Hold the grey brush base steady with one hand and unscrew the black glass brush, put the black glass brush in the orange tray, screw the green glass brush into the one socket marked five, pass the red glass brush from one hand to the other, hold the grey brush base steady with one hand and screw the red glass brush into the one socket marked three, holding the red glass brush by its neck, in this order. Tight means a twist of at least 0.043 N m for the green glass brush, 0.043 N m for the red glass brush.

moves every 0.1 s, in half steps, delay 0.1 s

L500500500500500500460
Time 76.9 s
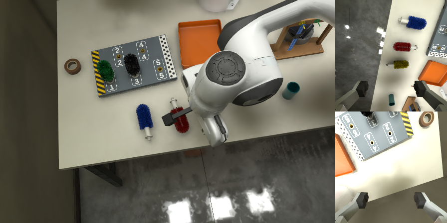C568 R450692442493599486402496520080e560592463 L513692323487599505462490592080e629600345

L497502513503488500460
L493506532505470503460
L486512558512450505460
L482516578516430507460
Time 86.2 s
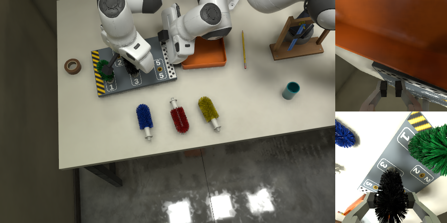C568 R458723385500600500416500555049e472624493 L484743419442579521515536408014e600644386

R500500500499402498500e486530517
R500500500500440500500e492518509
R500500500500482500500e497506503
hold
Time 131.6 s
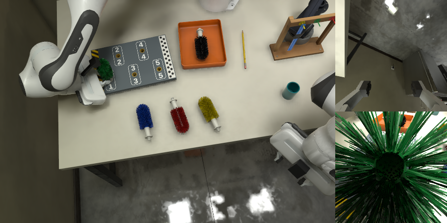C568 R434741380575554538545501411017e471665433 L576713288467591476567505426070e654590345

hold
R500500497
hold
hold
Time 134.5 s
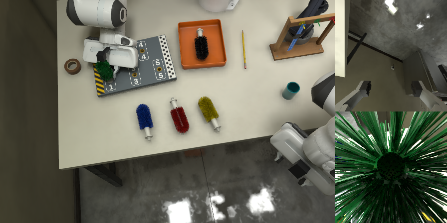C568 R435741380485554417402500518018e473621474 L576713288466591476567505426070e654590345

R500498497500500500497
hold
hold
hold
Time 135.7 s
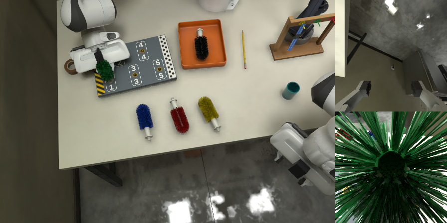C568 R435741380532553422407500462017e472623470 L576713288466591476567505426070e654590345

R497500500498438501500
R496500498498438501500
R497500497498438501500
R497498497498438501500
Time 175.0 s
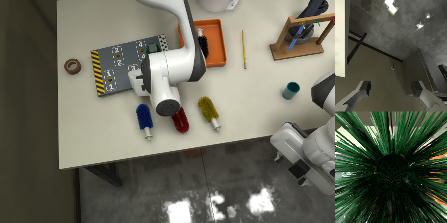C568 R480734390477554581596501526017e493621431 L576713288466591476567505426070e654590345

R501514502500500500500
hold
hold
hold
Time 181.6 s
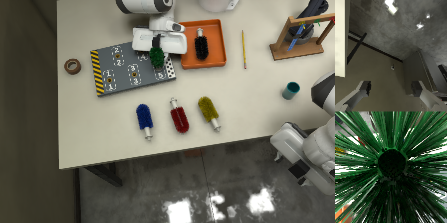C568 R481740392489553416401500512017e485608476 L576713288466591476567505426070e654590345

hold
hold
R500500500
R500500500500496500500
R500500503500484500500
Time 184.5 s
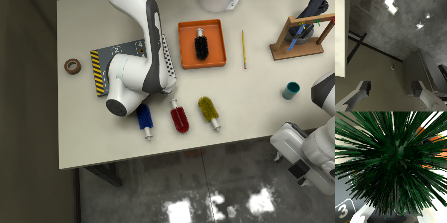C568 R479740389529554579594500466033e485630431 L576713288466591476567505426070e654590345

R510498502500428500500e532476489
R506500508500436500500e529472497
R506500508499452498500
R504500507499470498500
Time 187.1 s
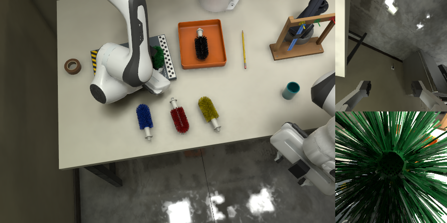C568 R480740390560554559570500429017e480629438 L576713288466591476567505426070e654590345

R498500501500560500500
R498500501500562500500e487478553
R498500504500562500500
R498500504500560500500
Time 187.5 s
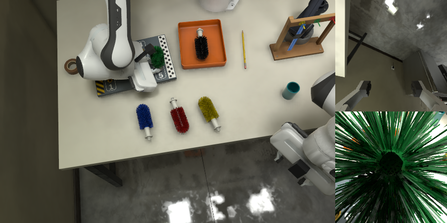C568 R480740391580554526530500405017e477625448 L576713288466591476567505426070e654590345

R500500503500560500500
R500500503500562500500
R500500503500562500500
R500500503500560500500
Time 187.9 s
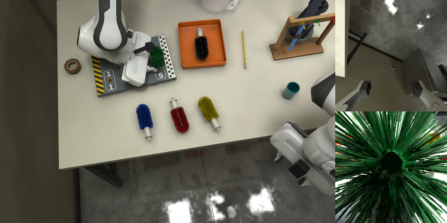C568 R480740391583553486484500401017e478618458 L576713288466591476567505426070e654590345

R500500503500560500500
R501500504500560500500e515474540
R501500504501560502500
R501500504501560502500
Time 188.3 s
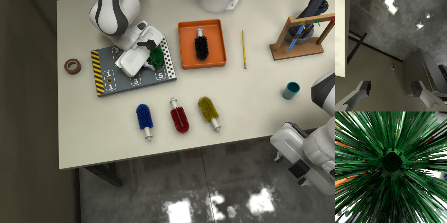C568 R480740391568553450441500419017e481612467 L576713288466591476567505426070e654590345

R501500504500560500500
R501500504502560499500
R503500503502560499500
R503500503502560499500
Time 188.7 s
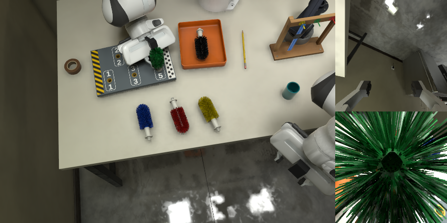C568 R480740391538553424411500455017e484609472 L576713288466591476567505426070e654590345

R503500503502560499500
R501500502502558499500
R501500502502548499500
R501500502502534499516e506496495
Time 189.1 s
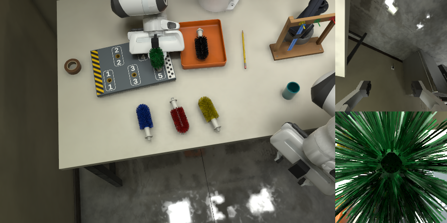C568 R481740391500554416400500500017e486607473 L576713288466591476567505426070e654590345

R501500502500518500500
hold
hold
hold
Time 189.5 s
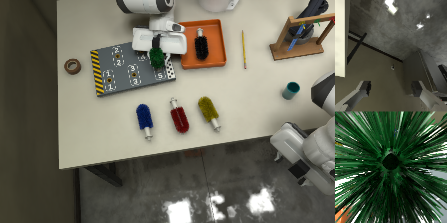C568 R481740392489554416401500513033e487606472 L576713288466591476567505426070e654590345

R502500499
hold
hold
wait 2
R500500503500484497500
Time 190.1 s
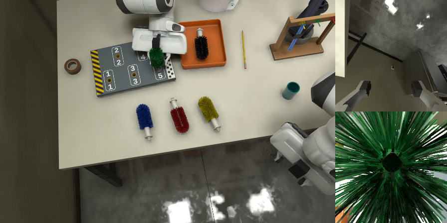C568 R481740392490554416401500512033e487606472 L576713288466591476567505426070e654590345

R500500506500468497500
R495500507500454500500
R494500505500444503500e497502500
R493500504498438501500e506496476
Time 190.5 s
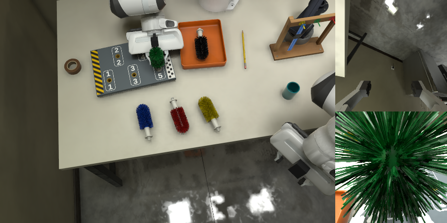C568 R480740393513553416401501485033e486607474 L576713288466591476567505426070e654590345

R494498500500434500500e506500469
R495500497501430502500
R496500495500428503500
R497500497501428502500
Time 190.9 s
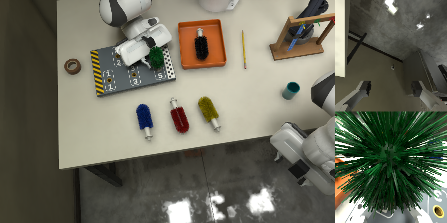C568 R479740392553553434422500438033e485608469 L576713288466591476567505426070e654590345

R496500495501428502500
R498500494498428501500
R498502494500428500500
R498502494500428500500
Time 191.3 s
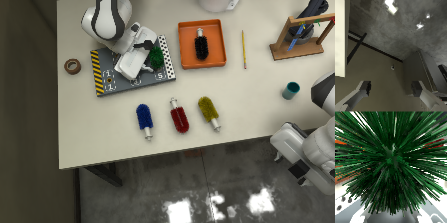C568 R478740392580553471466500406033e480614463 L576713288466591476567505426070e654590345

R500500494500428500500
R502500493500426500500
R504500492500426500500
R505502491499428498500
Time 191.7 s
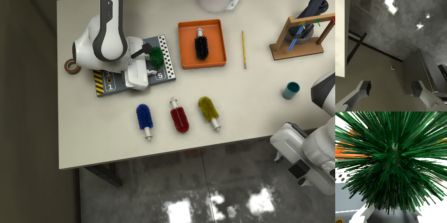C568 R478740390582554518521500402033e477622452 L576713288467591476567505426070e654590345

R505500491499428498500e506534445
R506500492499426498500e513528447
R508500494500426500500e523520447
R509500492500426500500e529512450
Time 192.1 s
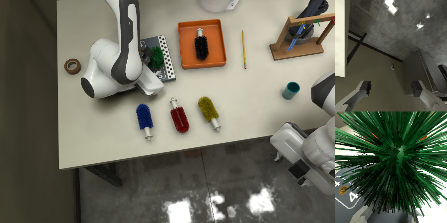C568 R478740389561554558569500428033e479629440 L576713288467591476567505426070e654590345

R510500494499426498500
R509498495499426498500
R510500497500426500500
R510500499500426500500
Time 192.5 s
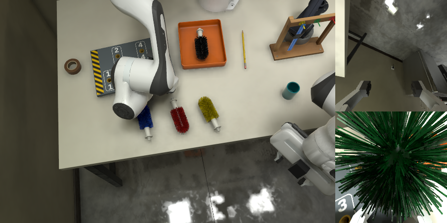C568 R479740388521554581597500475033e485630430 L576713288466591476567505426070e654590345

R511500504500428500500
R508498506499440498500
R505500509499456498482
R502500509500474500500e506486508
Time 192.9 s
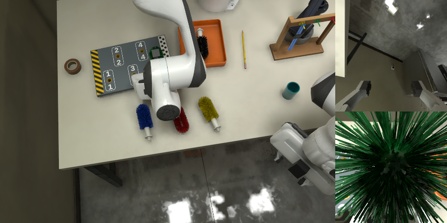C568 R481740389481554582597499523033e493625427 L576713288466591476567505426070e654590345

hold
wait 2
R500500500499500498500
R500500500499500498497
hold
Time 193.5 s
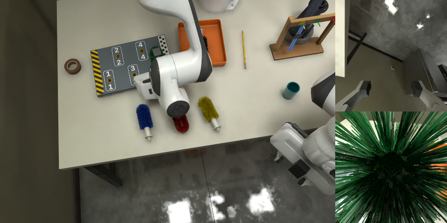C568 R481740390475554580595500530017e494623427 L576713288466591476567505426070e654590345

hold
R500500500500516500500
R498500501500534500500
R497500500499548498500
R497500500500556500500
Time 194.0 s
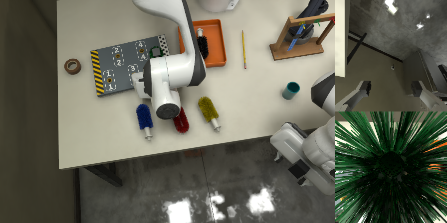C568 R481740390488554583599500514017e493624427 L576713288466591476567505426070e654590345

R497500500500560500500
R498500501499562498500
R498500501499562498500
R497500500500562500500e466508531
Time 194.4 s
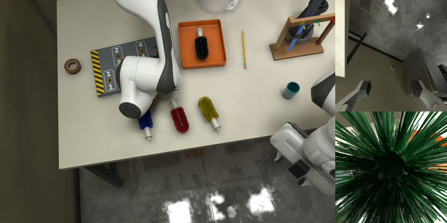C568 R481740390527554580595500468017e487628430 L576713288466591476567505426070e654590345

R497500500500562500500e467504538
R498500501499560498500
R498500501499560498500
R498500501500562500500
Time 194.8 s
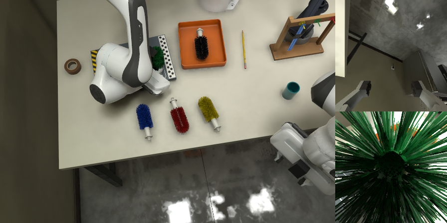C568 R480740390560554559570500429017e480629437 L576713288466591476567505426070e654590345

R498500501500562500500
R498500501500560500500
R498500501500560500500
R500500503500562500500
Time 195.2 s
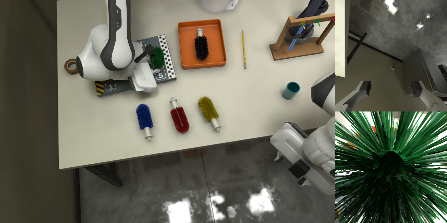C568 R480740390581554525530500405017e477625447 L576713288466591476567505426070e654590345

R500500503500562500500
R500500503500562500500e506470550
R500500503500560500500
R500500503500560500500
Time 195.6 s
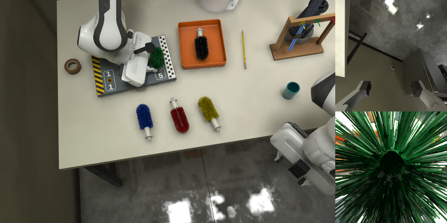C568 R480741391583553485483500402017e478618457 L576713288466591476567505426070e654590345

R500500503500562500500
R501500504500562500500
R501500504502560499500
R501500504503560500500
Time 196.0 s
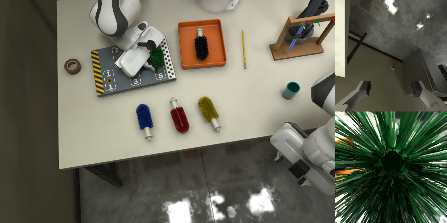C568 R480741391567553449440499420017e481612465 L576713288466591476567505426070e654590345

R501500502503560500500
R503500503502560499500
R503500503502560499500e507492520
R501500502502560499500
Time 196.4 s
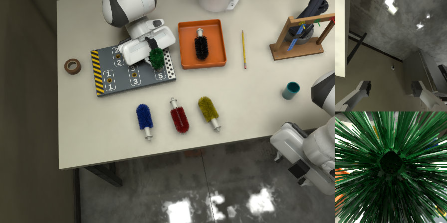C568 R480741391537553424410500457017e485608470 L576713288466591476567505426070e654590345

R501500502502560499500
R501500502502556499500
R501500502502546499500
R503500500500534500516
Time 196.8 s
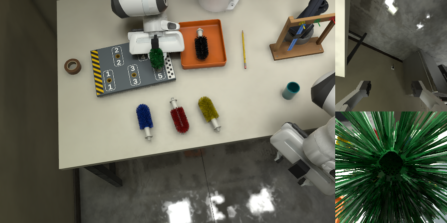C568 R481741391499554416400500501017e487606471 L576713288466591476567505426070e654590345

R503500500499516498500
hold
hold
hold
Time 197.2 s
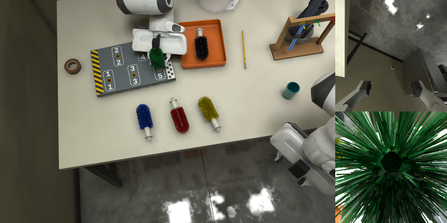C568 R481741391490554416401500512033e488605470 L576713288466591476567505426070e654590345

R500500500500500500500
hold
hold
R500498503500484500500
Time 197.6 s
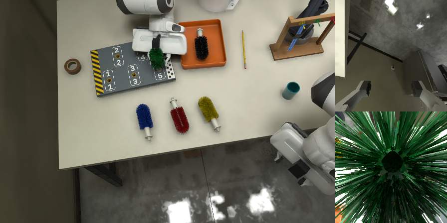C568 R481741391490554416401500512033e488605470 L576713288466591476567505426070e654590345

R498498507500468500500e491504518
R494500508500454500500
R494502505500444500500e496504501
R493500501501438502500e508498475
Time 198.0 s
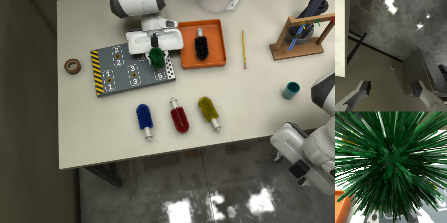C568 R480741393513553416401500485033e486606473 L576713288466591476567505426070e654590345

R496498498501432502500e504500471
R495498497500430500500e492510478
R496500495500430500500e480520480
R496500495501428502500
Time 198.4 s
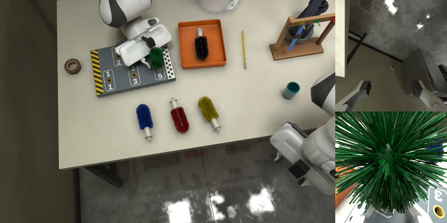C568 R479740392553553434422501438033e486608468 L576713288466591476567505426070e654590345

R497502497500428503500
R499502496498428501500
R500502494500428500500
R499500493500428500500
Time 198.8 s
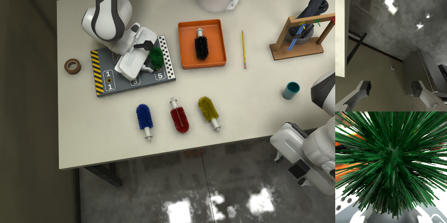C568 R478740391580553471466500406033e481614461 L576713288467591476567505426070e654590345

R498500494500426500500
R499500493500426500500
R504500492500428500500
R505500491500428500500
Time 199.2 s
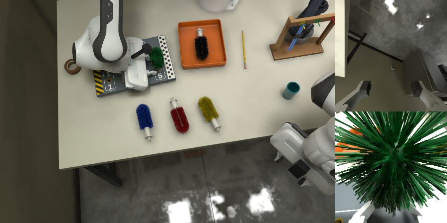C568 R478740390582554518521500402033e478622451 L576713288467591476567505426070e654590345

R505500491500426500500
R506500492499426498500e513528447
R508500494499426498500e519522451
R508500494500426500500e527514451
